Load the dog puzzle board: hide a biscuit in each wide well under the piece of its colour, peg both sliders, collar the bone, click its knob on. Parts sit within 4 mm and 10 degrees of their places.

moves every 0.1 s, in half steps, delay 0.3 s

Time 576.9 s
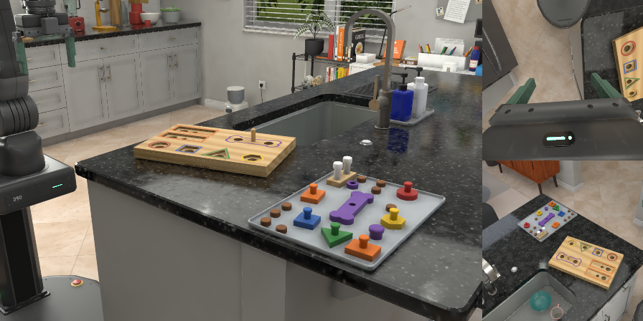C521 R385557557500600500568500573110e326496628

hold
R500494500
R500482500e500482500
R500466502e500464500
R498452502e500456500
R498448500e500458500
R500452500e500460500
R500460500e500460500
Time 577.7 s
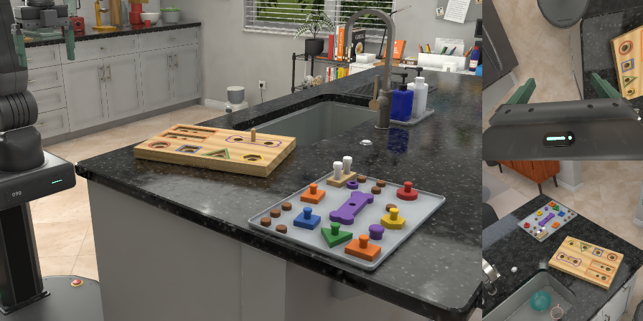C521 R385552557500600500568500573110e326493628

R500462500e500460500
R500468500e500460500
R500484502e500470500
hold
hold
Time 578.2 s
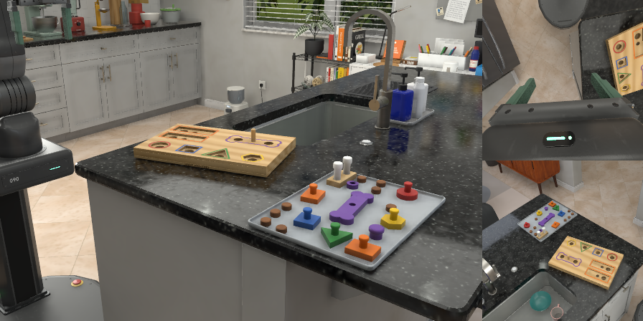C521 R385539557500600500568500573110e326481628

R498498500
hold
hold
B500498503
B501493511
B502486521
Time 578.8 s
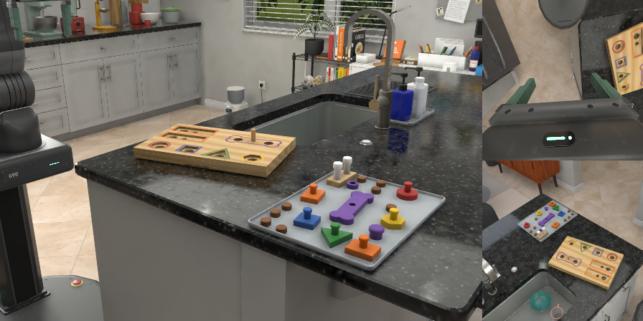C521 R385538557500600500568500573110e326477628

B503479530
B505473539
B506468547
B507463555
B508459562
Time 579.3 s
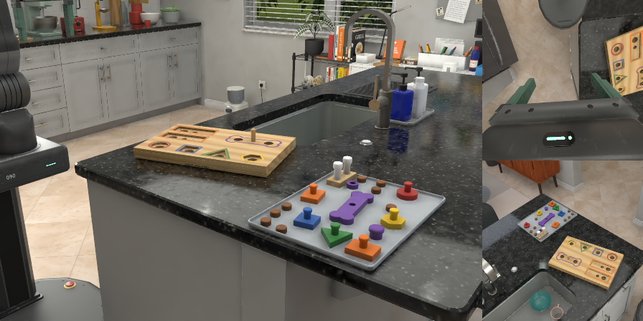C521 R387538557500600500563500578110e323477624

B509455568
B510452572
B510449575
B511448578
B511448579
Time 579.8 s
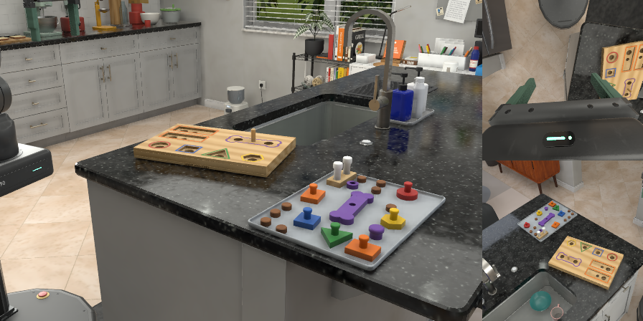C521 R393538556500600500543500590110e316477608

B511448579
B511448578
B510449576
B509452572
B509456566
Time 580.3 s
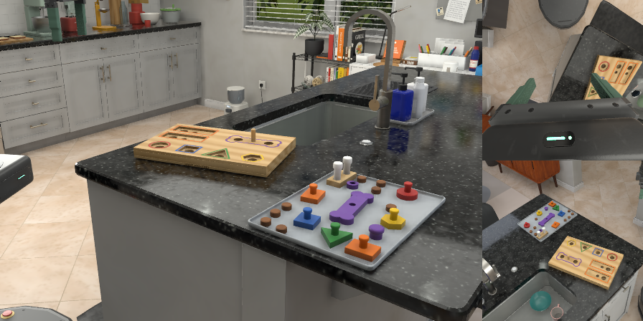C521 R401538557500600500514500599110e312477584

B508460560
B507464554
B506469547
B504475538
B503481529
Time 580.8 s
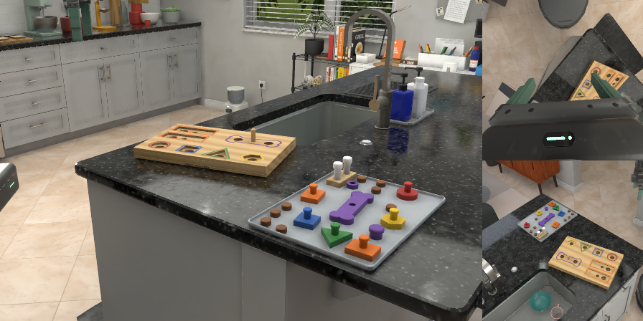C521 R408538560500600500488500599110e315477563

B502487519
B501493510
B501496503
B503494503
B507488506
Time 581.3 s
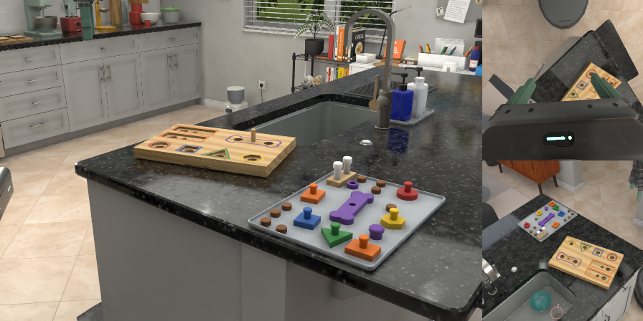C521 R410538562500600500477500597110e318477552

B511480509
B515473512
B518467515
B521462518
B523458520
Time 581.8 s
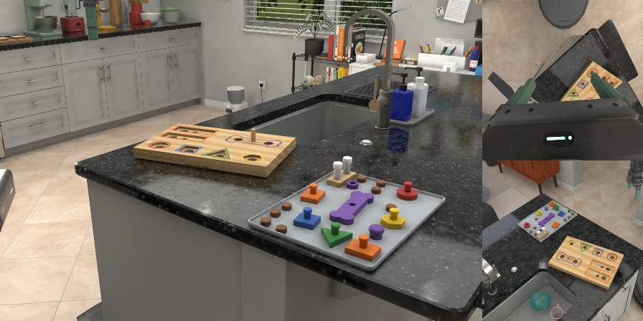C521 R414538560500600500475500597110e322477548

B526454522
B528449524
B531445526
B532443527
B534441528
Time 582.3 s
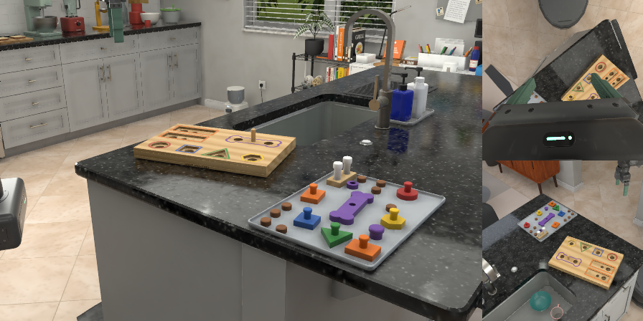C521 R431538549500600500467500595110e339477532

B534440529
B535439529
B535439529
B535439529
B533441529
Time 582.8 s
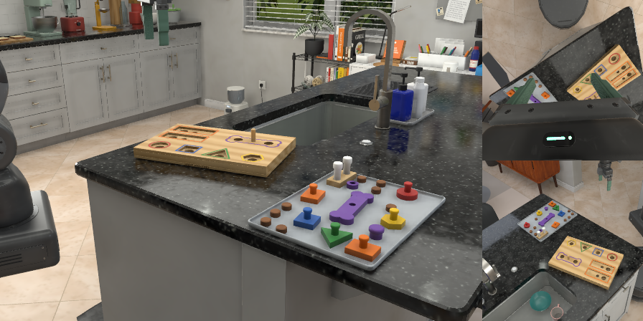C521 R457538536500600500457500590110e366477509

B532443527
B531445526
B529449524
B527453523
B524457520
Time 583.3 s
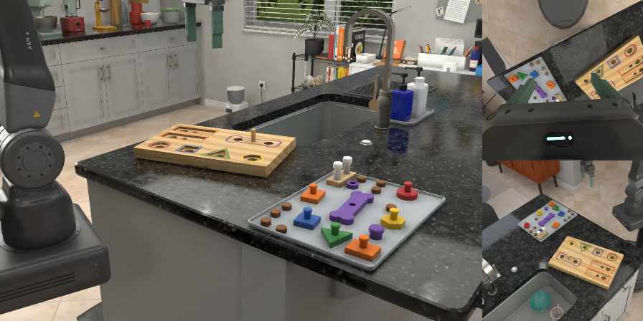C521 R484538526500600500448500585110e397477490

B521462518
B518467515
B515473513
B511479510
B507486507
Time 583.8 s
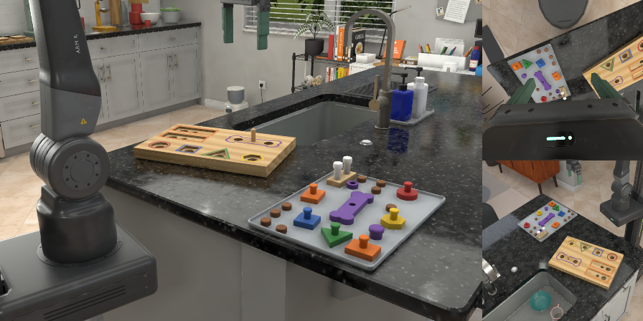C521 R505538521500600500441500581110e422477477

B504492504
hold
hold
hold
hold
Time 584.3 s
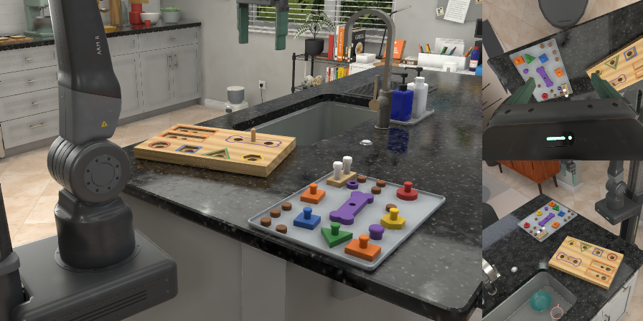C521 R512538519500600500439500579110e432477472

hold
R514514503500500500460
R531528508500500500460
R549546515500500500460
R561558519
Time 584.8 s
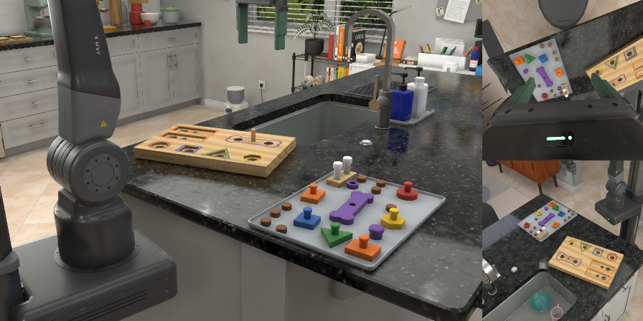C521 R512538520500600500439500579110e432477472

R569566522500500500460
R571568522500500500460
R571570522500500498474
R571570522
R573568522
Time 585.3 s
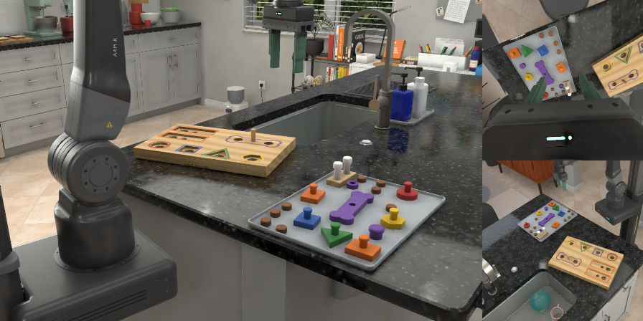C521 R527553524499600500439500579054e445479482

R573568522
R571568522
R571568520
R571570520
R571570522
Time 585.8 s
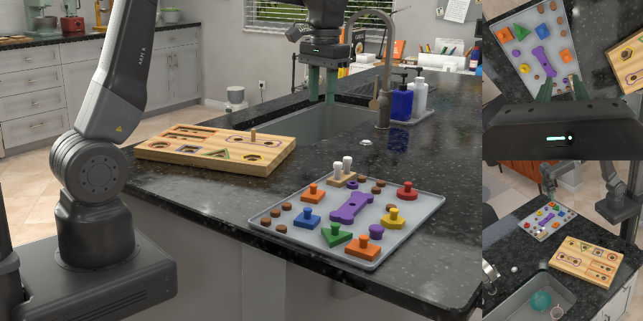C521 R548573531500600499439500579038e465486495

R569568522
R569568522
R569570520
R567570520
R559572517
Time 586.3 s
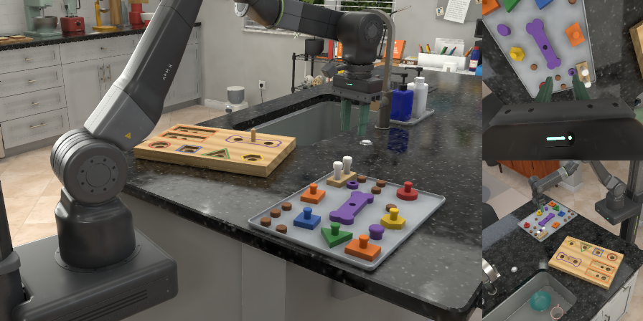C521 R568593537500600499439500579038e486499505

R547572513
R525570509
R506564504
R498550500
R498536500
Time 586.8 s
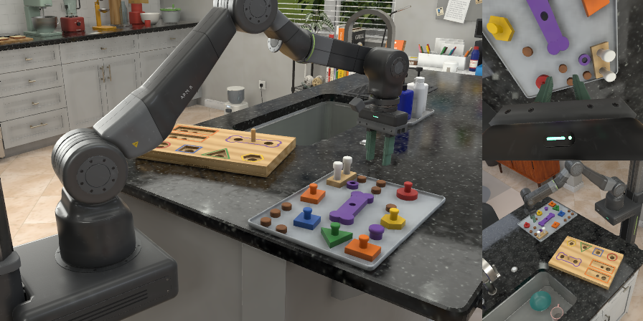C521 R585613541500600500439500579038e503517513

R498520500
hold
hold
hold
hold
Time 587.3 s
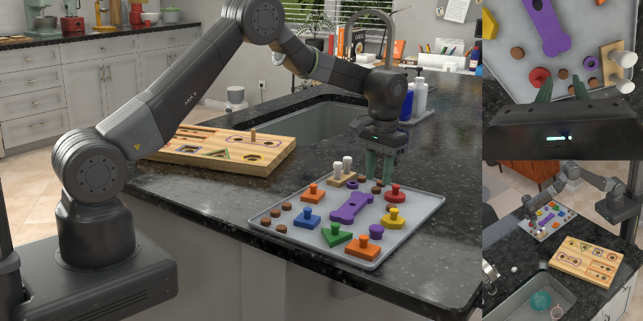C521 R585624542500600500439500579038e507523515

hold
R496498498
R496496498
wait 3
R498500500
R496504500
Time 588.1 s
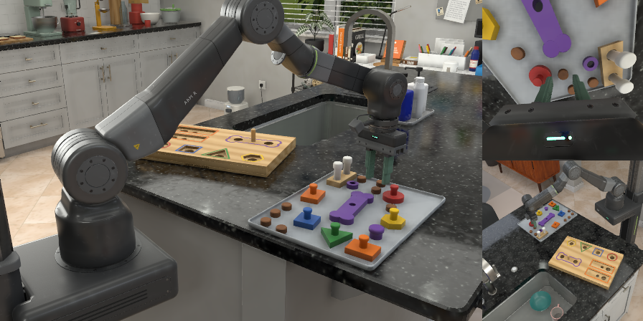C521 R585624542500600500439500579038e506523515

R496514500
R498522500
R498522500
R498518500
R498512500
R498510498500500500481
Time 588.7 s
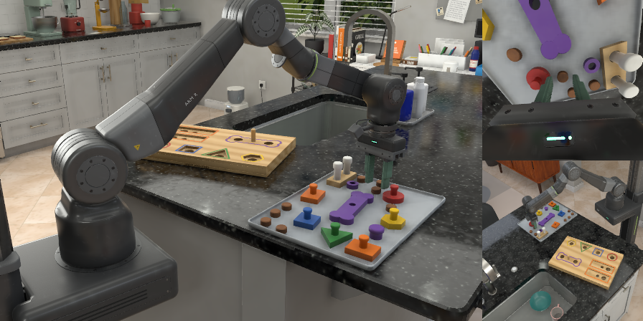C521 R585627542500600500439500579038e507524516

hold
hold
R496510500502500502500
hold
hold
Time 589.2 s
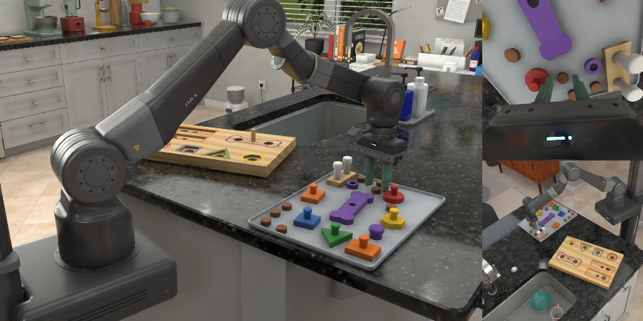C521 R585629542501600499439501579038e508525516

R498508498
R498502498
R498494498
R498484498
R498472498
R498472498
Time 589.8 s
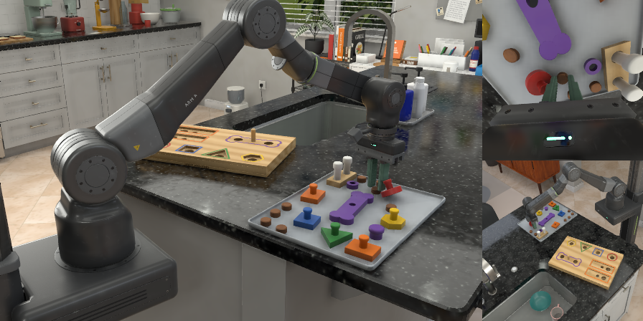C521 R585629542500600500439500579020e508525516

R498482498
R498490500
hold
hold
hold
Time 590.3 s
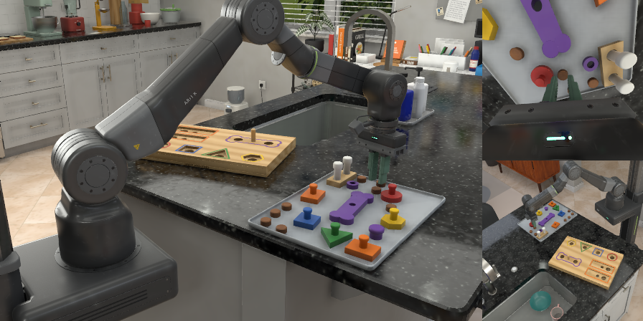C521 R585624542500600500439500579019e507523515

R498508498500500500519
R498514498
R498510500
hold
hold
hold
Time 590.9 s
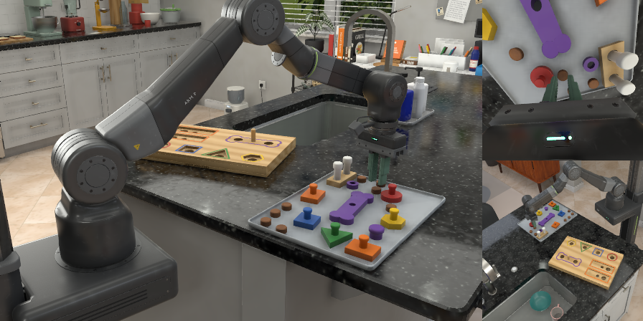C521 R585625542500600500439500579019e507523515

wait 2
R498506498
R498512498
R498516500
R498514500
R498512500
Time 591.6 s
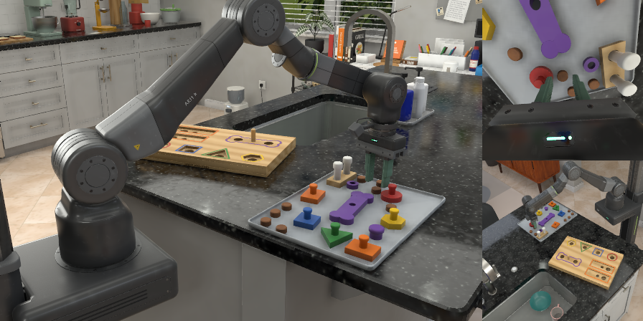C521 R585626542500600500439500579038e507524516

R498510498
R498512498500500500481
hold
hold
hold
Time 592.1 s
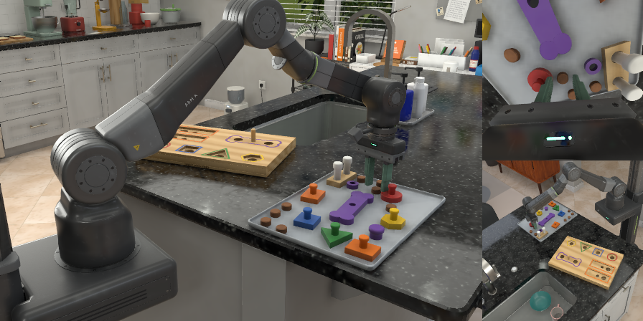C521 R585629542500600500439500579038e508525516

hold
hold
R494510500
R494504500
R494498500
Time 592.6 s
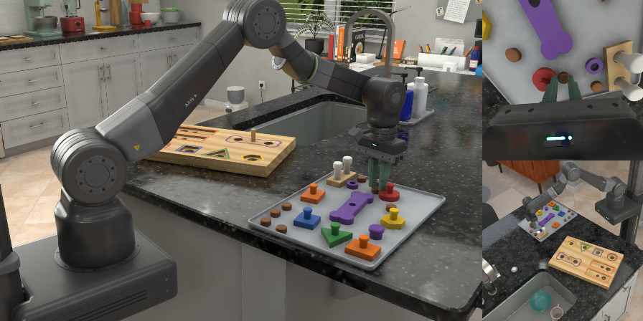C521 R585629542501600499439501579019e508525516

R496486500
R496474500
R498472498
R498480498
R498490500
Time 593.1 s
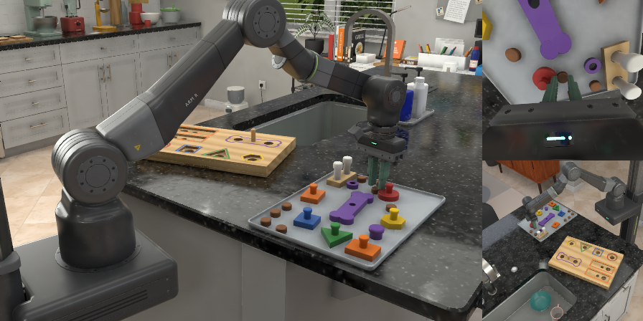C521 R585627542500600500439500579019e507525516

hold
hold
hold
R498506498500500500519
R498514498
hold
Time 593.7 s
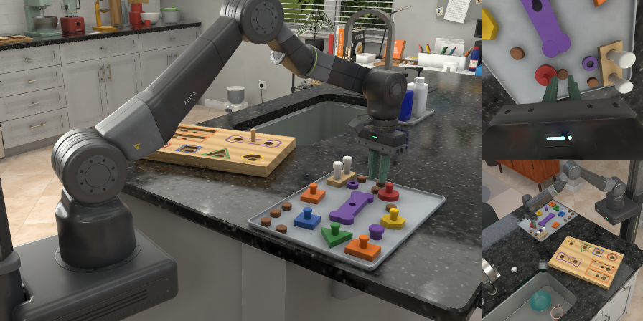C521 R585624542500600500439500579019e506523515

R498502500
hold
hold
hold
hold
R498504500
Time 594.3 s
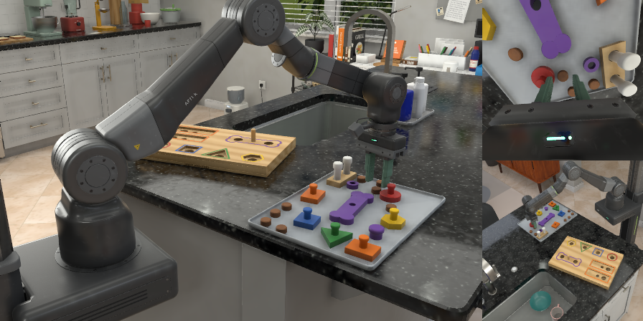C521 R585626542500600500439500579038e507524515

R498512500
R498516500
R498516498
R498510498
R498510498
R498512498500500502482
hold
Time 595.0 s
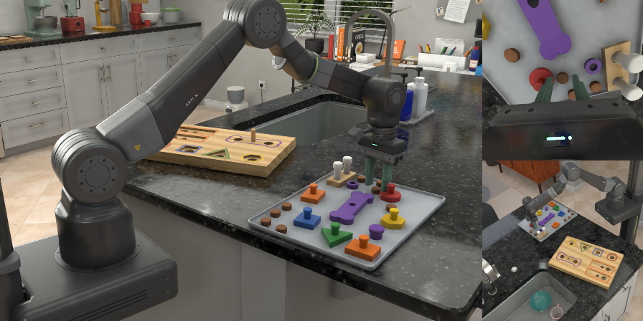C521 R585629542500600500439500579038e508525516

hold
hold
hold
hold
R494510500
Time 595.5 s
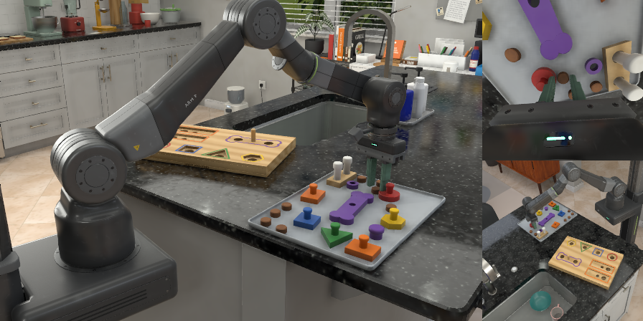C521 R585629542501600499439501579020e508525516

R494504500
R494498500
R496486500
R496474500
R498472500
R498480500
hold
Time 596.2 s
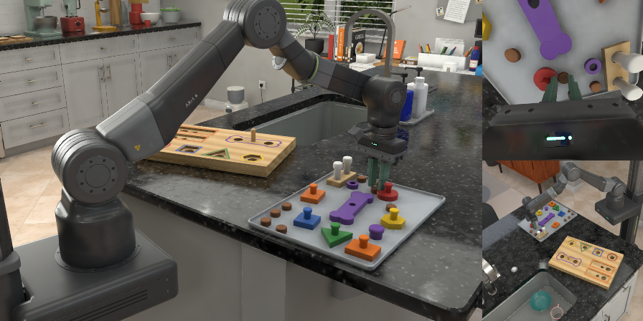C521 R585628542500600499439500579020e508525516

R498496498
hold
hold
R498506500500500500518
R498514500
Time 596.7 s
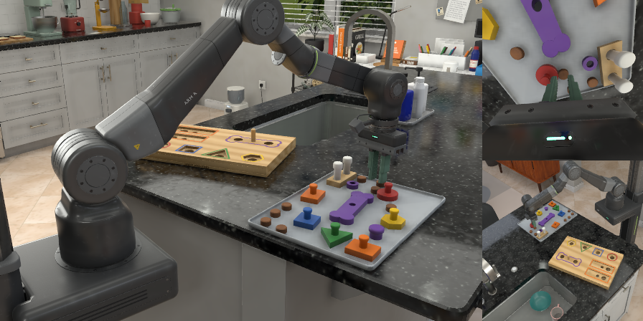C521 R585624542499600500439500579020e507523515

hold
R498502500
hold
hold
hold
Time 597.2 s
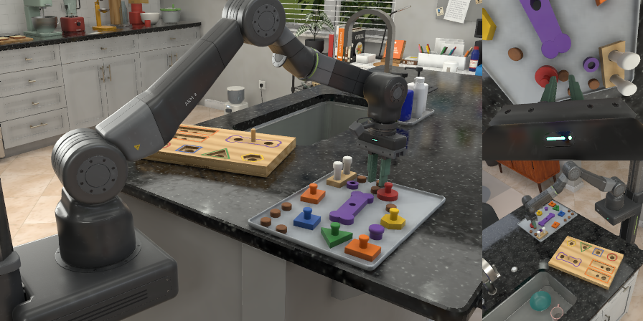C521 R585626542499600500439500579034e507524516

hold
R496506500
R496512502
R496516502
R498514500
R498510498
R498512498
